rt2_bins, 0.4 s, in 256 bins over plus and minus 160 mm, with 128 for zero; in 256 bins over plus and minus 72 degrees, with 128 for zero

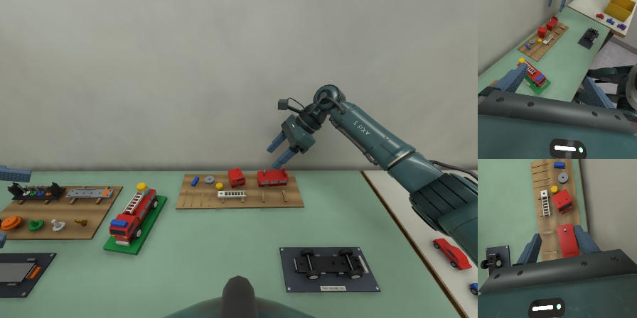R 567 -106 141, -5 57 -82, 100 8 -1, 66. L 290 335 278, 38 -73 -57, -90 -42 -6, 110. Base. Head 0 40. Camera 115 0 510, 77 0 -64, 0 -100 0

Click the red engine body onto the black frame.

0 135 132 127 128 128 128 103 128 128 128 128 128 128 0 128 128 128 128 128
